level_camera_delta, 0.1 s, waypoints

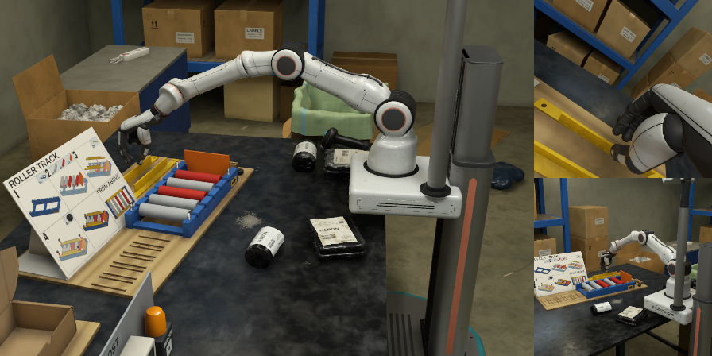R -461 894 2088, -9 100 2, -95 -9 29, 14, tips 21 49 176, 34 84 178, 8 84 178, -14 57 93, -31 56 85. Base. Camera 977, 0 42 91, 100 0 0

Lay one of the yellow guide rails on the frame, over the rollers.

R499502501500500501501t499500500r500499500l501500499 B500500500
